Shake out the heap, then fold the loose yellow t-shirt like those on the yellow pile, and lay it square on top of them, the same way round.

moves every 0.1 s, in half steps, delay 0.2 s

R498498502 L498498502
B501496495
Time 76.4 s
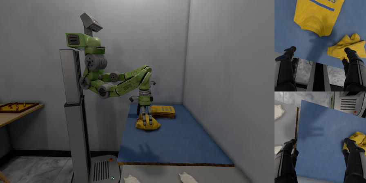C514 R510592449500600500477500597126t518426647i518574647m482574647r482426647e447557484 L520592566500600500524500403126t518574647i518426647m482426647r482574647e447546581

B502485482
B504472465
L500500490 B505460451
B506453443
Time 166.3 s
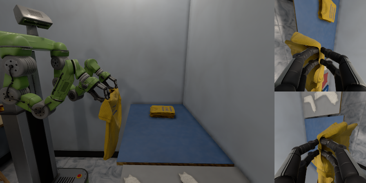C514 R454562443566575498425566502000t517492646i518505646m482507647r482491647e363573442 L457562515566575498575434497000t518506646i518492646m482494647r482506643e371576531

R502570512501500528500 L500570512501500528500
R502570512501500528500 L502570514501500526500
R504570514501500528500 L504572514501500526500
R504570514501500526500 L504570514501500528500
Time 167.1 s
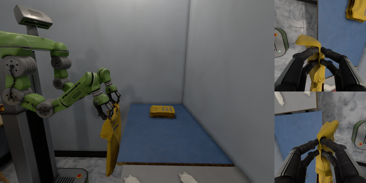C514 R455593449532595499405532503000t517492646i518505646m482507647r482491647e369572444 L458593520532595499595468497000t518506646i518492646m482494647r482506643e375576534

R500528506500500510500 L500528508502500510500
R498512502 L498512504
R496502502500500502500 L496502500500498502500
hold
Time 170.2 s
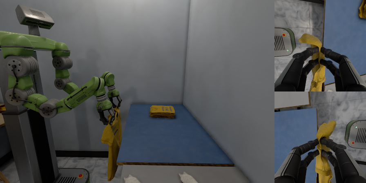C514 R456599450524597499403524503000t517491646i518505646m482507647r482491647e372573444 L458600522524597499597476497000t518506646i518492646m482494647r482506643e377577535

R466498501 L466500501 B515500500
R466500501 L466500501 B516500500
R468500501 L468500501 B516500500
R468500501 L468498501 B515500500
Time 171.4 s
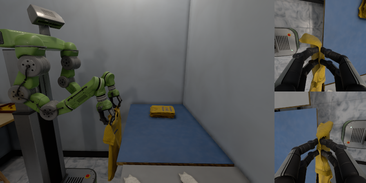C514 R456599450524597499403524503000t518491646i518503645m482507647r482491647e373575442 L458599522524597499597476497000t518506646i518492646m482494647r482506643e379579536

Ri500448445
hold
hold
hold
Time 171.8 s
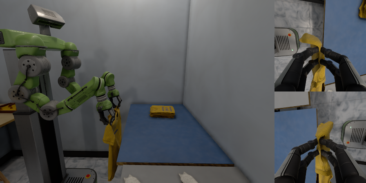C514 R456599450524597499403524503000t518491646i518503644m482507647r482491647e373575442 L458599521524597499597476497000t518506646i518492646m482494647r482506643e379579536

hold
B501500500
B507500500
B516500500
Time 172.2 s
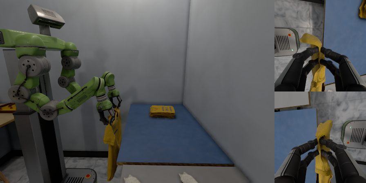C514 R456599450524597499403524503000t518491646i518503644m482507647r482491647e373575442 L458599521524597499597476497000t518506646i518492646m482494647r482506643e379579536

B526500500
B535500500
B543500500
B550500500
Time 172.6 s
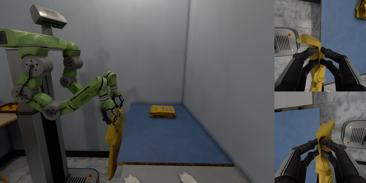C514 R465599450524597499403524503000t518491646i518503644m482507647r482491647e383575442 L467599521524597499597476497000t518506646i518492646m482494647r482506643e389579536

B554500500
B556500500
B557500500
B558500500
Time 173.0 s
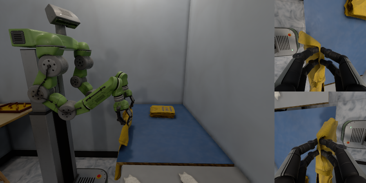C514 R488600449524597499403524503000t518491646i518503644m482507647r482491647e406575441 L490600520524597499597476497000t518506646i518492646m482494647r482506643e411579535

B555500500
B550500500
B544500500
B537500500
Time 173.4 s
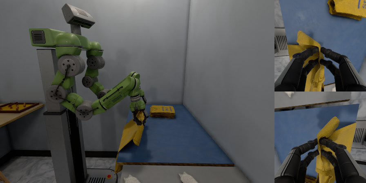C514 R512600448524597499403524503000t518491646i518503644m482507647r482491647e429575440 L514600520524597499597476497000t518506646i518492646m482494647r482506643e434579535

B528500500
B519500500
B509500500
hold
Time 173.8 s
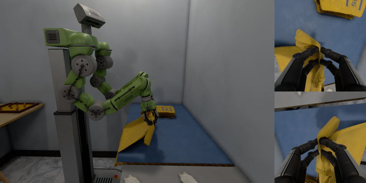C514 R524600448524597499403524503000t518491646i518503644m482507647r482491647e441575440 L527600519524597499597476497000t518506646i518492646m482494647r482506643e447579534

hold
hold
hold
hold
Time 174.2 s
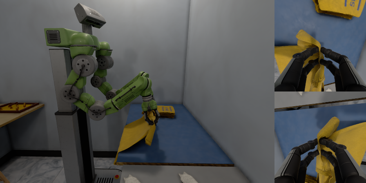C514 R524599448524597499403524503000t518491646i518503644m482507647r482491647e442575440 L526599519524597499597476497000t518506646i518492646m482494647r482506643e447579534

hold
hold
hold
hold
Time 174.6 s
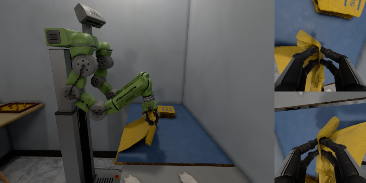C514 R525600448524597499403524503000t518491646i518503644m482507647r482491647e442575440 L527600519524597499597476497000t518506646i518492646m482494647r482506643e448579534

hold
hold
hold
hold
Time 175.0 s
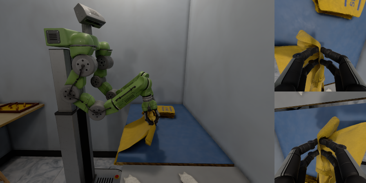C514 R524599448524597499403524503000t518491646i518503644m482507647r482491647e442575440 L527599519524597499597476497000t518506646i518492646m482494647r482506643e448579534

hold
hold
hold
hold
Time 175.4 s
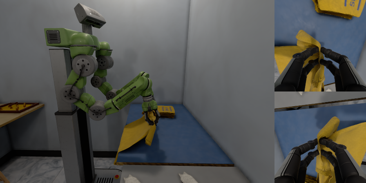C514 R525599448524597499403524503000t518491646i518503644m482507647r482491647e442575440 L527599519524597499597476497000t518506646i518492646m482494647r482506643e448579534

hold
hold
hold
hold
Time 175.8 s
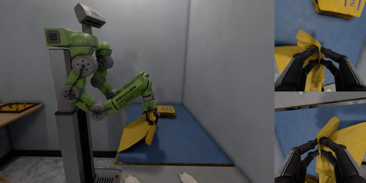C514 R525599448524597499403524503000t518491646i518503644m482507647r482491647e442575440 L527599519524597499597476497000t518506646i518492646m482494647r482506643e448579534

hold
hold
hold
hold
hold
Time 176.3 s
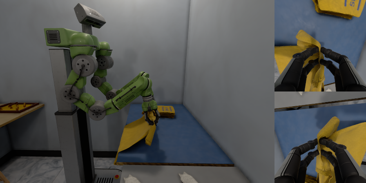C514 R525599448524597499403524503000t518491646i518503644m482507647r482491647e442575440 L527599519524597499597476497000t518506646i518492646m482494647r482506643e448579534

R504504500500500502500 L504504500500500502500
R510510498 L510510500500500504500
R516518499500500504500 L518518499500500506500e518496497
R522526499500500508500 L522526499500500506500e524496497
R530530499500500510500 L528530499502500508500e528496495
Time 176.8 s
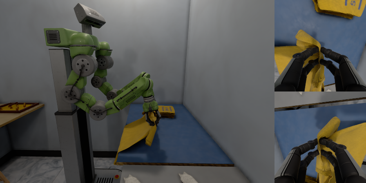C514 R527602447522598499402522503000t518491646i518503644m482507647r482491647e445575440 L529602519521598499598479497000t518506646i518492646m482494647r482506643e450578534

R532534497502500510500 L532534497502500510500
R534534497502500508500 L536534497500500510500
R534534497500500510500 L536534499500500510500
R536534499500500510500 L536534499500500510500
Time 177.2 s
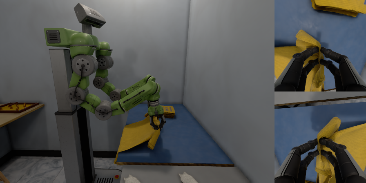C514 R533609447514599499401514503000t518491646i518503644m482507647r482491647e453575441 L536609519514599500599486497000t518506646i518492646m482494647r482506643e458578532

R536532499502500510500 L536532499500500510500
R536532499502500510500 L536532497500500510500r500450450
R536532497500500512500 L536532499502500512500
R538534497499500516500 L538532499502500514500
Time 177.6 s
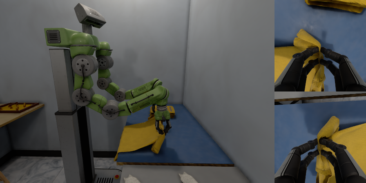C514 R541617447506600500400506503000t518491646i518503644m482507647r482491647e463574441 L544617518506600500600494497000t518506645i518491646m482494647r482506643e468577531

R538532497499500516500 L540532499501500516500
R538530499501500516500 L538532497499500516500
R538530499502500514500 L538530499499500516500
R536526499500500514500 L534526501500500514500
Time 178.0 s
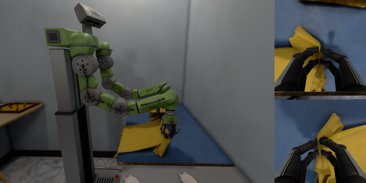C514 R550624446493600500400493503000t518491646i518503644m482507647r482491647e477570441 L552624518493600501600507497000t518506645i518491646m482494647r482506643e481572530

R530522499500500512500 L530520501500500512500
R522514499500500508500 L522516499500500508500
R514510500500500504500 L514510498500500504500
hold
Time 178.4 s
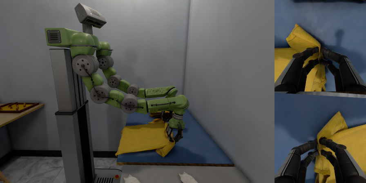C514 R557629446484599500401484503000t518491646i518503644m482507647r482491647e489564442 L559629518483599500599517497000t518506645i518491646m482494647r482506643e492566529

hold
hold
hold
hold
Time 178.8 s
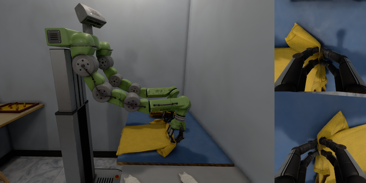C514 R557630446483599500401483503000t518491646i518503644m482507647r482491647e490563442 L560630518483599500598517497000t518506645i518491646m482494647r482506643e494565528

hold
hold
hold
hold
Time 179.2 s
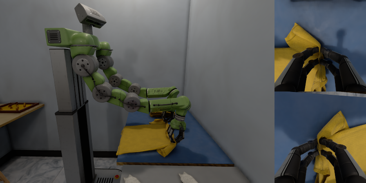C514 R557630446483599500401483503000t518491646i518503644m482507647r482491647e490563442 L560630517483599500599517497000t518506645i518491646m482494647r482506643e494565528

hold
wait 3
R498498494500500502500 L500498496500500502500
R500498488500500504500 L500498492
R503498482502502504500 L503498484502500504500
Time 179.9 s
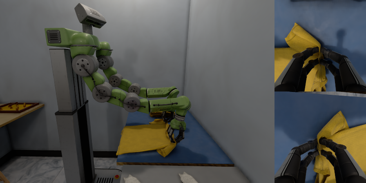C514 R557630446483599500401483503000t518491646i518503644m482507647r482491647e491563442 L560630517483599500598517497000t518506645i518491646m482494647r482506643e494565528

R505500478502502504500 L505498478502500506500
R507500472500500506500 L507498474500500506500
R509500470500500508500 L509500472500500506500
R511502468500500508500 L511502470500500508500
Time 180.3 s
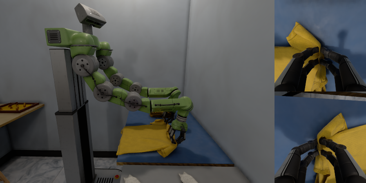C514 R558630442480598501402480504000t518491646i518503644m482507647r482491647e495560440 L561630514479598501598521497000t518506645i518491646m482494647r482506643e498561526

R511502470500500508500 L511502472500500510500
R505500482500500506500 L505500484
hold
hold
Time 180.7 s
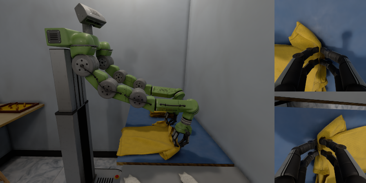C514 R561631436474596501404474504000t518491646i518503644m482507647r482491647e502553437 L564631508473596501596527497000t518506645i518491646m482494647r482505643e507550522

hold
L494496502
hold
hold
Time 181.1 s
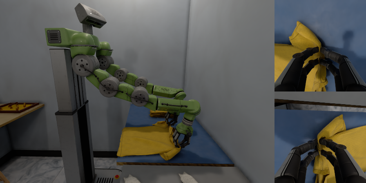C514 R561631436473596501404473504000t518491646i518503644m482507647r482491647e502553437 L564631507473596501596527497000t518506645i518491646m482494647r482506643e507550522

hold
R494496502
hold
hold
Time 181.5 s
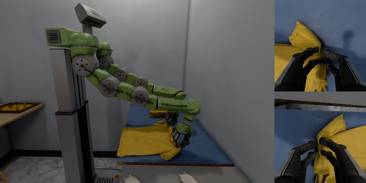C514 R561631436473596501404473504000t518491646i518503644m482507647r482491647e502553437 L564631507473596501596527497000t518506645i518491646m482494647r482505643e507550522

hold
hold
Re504500498 Le502502500
R496496500e502506498 L494496502e500510500
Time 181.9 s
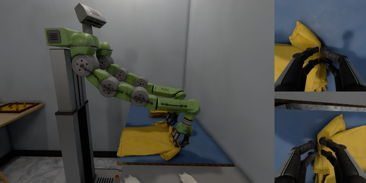C514 R561631436474596501404473504000t518491646i518503644m482507647r482491647e502553437 L564631507474596501596526497000t518506645i518491646m482494647r482506643e507550522

Re502510498 Le500518500
Re502514498 Le500520500
Re502516498 Le500520500
Re504512498 Le502516498
